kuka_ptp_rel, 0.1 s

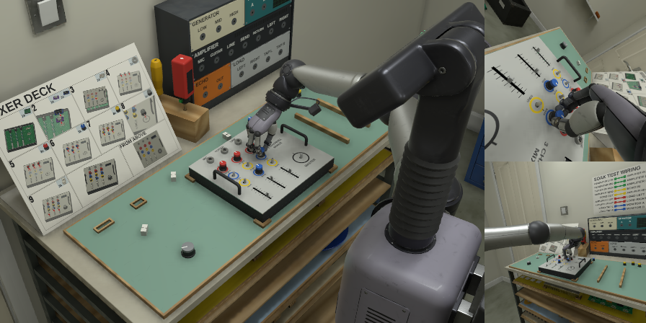R joints 94 66 71 57 -40 -73 -93, 516 -384 71, 6 2 -100, 31 95 3, 8, tips 13 26 104, 20 48 105, 5 47 105, -8 36 47. Torso joints 729. Base. Camera -58 597 970, 42 -65 -64, -84 -54 0

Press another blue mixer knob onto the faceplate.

PTP_REL {A1 -0.06, A2 0.28, A3 0.02, A4 0.40, A5 -0.08, A6 0.47, A7 0.43}
GRIP(0.0)
